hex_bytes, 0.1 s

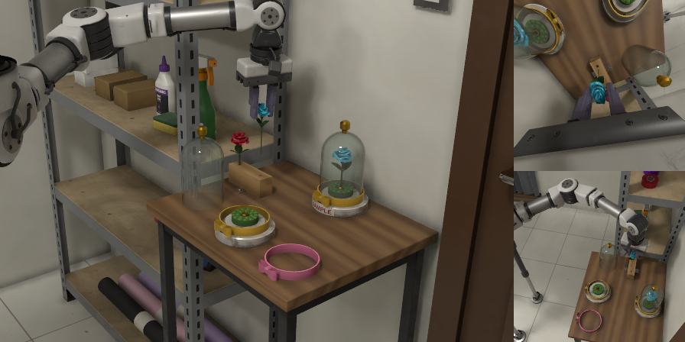R 17 487 1436, -4 99 10, -90 0 -43, 27. Base. Camera 1492, 1 40 92, 100 -1 0

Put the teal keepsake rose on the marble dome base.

8388377AA7D4802665C9C800800800
